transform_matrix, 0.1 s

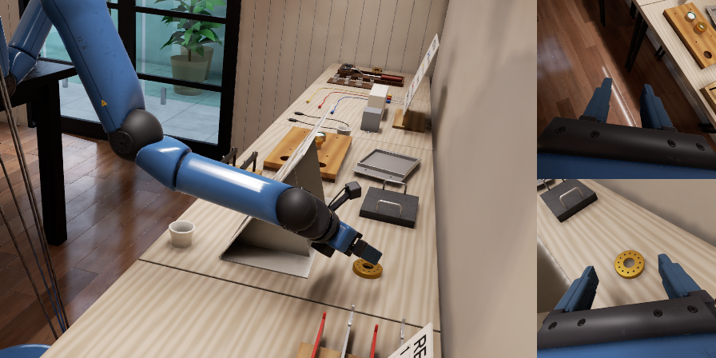R 489 -646 76, 82 -8 -56, -11 -99 0, 87. L 490 310 321, 74 -5 -67, -7 -100 0, 42. Base. Camera -347 -1165 603, 67 63 -38, 71 -70 10
right matrix: 0.555 -0.105 0.825 0.489 -0.062 -0.994 -0.085 -0.646 0.829 -0.005 -0.559 0.076; gripper: 0.087
left matrix: 0.672 -0.068 0.738 0.490 -0.043 -0.998 -0.052 0.310 0.740 0.003 -0.673 0.321; gripper: 0.042
base: 0.000 0.000 0.000

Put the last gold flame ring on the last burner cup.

right matrix: 0.556 -0.106 0.824 0.491 -0.062 -0.994 -0.086 -0.647 0.829 -0.004 -0.560 0.067
left matrix: 0.671 -0.068 0.738 0.490 -0.043 -0.998 -0.052 0.310 0.740 0.003 -0.673 0.321
base: 0.000 0.000 0.001
